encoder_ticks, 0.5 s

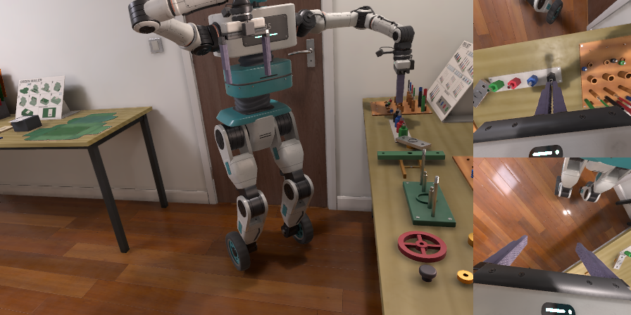R joints 120 50 -98 113 -66 97 -117, 388 -209 1076, 0 0 -100, 0 100 0, 128. L joints 28 87 -41 104 84 -78 64, 363 485 843, -1 0 -100, -74 67 0, 5. Torso joints 361. Base. Camera 1389 -687 1264, -86 34 -39, 42 90 -13
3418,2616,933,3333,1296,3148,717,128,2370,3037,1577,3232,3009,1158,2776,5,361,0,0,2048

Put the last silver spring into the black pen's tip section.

3418,2616,933,3332,1296,3148,717,128,2363,3020,1568,3221,2989,1172,2778,0,361,0,0,2048
